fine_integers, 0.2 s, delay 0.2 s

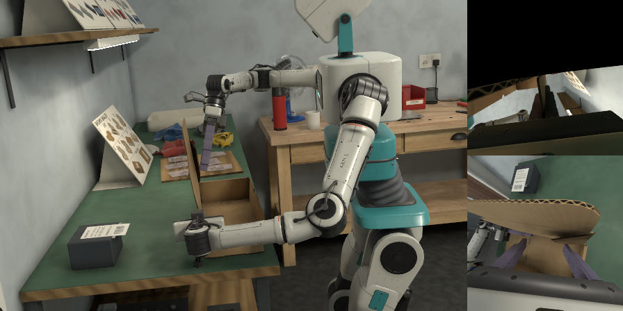R 503 45 163, 18 47 -87, 23 -88 -42, 96. L 505 178 47, 18 -97 -15, 98 18 -1, 2. Base. Camera 220 1477 568, 13 -96 -26, -99 -11 -8
50337,4507,16325,-26436,-2535,-3112,9620,50545,17762,4735,11678,14142,-10176,246,0,0,0

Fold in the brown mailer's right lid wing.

48817,-1849,16354,-26588,786,-1307,8622,50519,17689,4558,11854,14128,-10111,39,-16,-4,-4
